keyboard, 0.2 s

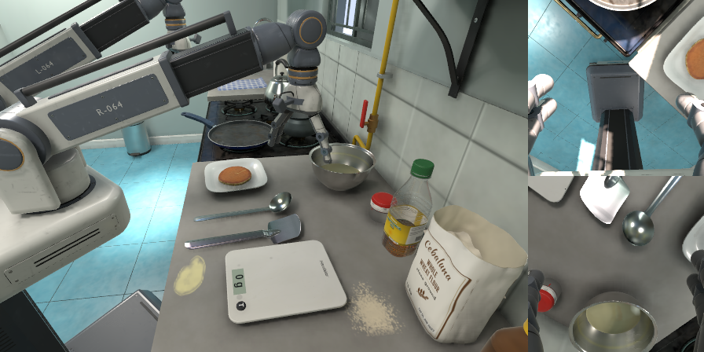R 75 293 600, 0 100 0, -76 0 65, 126, tips 0 -75 146, 12 74 147, -12 74 147. L -262 220 956, 0 100 0, 72 0 -70, 110, tips 0 64 146, 12 -63 147, -12 -63 147. Camera 1401, -1 52 85, 100 2 0

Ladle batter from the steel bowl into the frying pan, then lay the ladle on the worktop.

R> a1 f3 s34 e4 L> d6 f9 s17 e10 x16 thumb 0 -5 0 index 0 9 0 middle 0 9 0
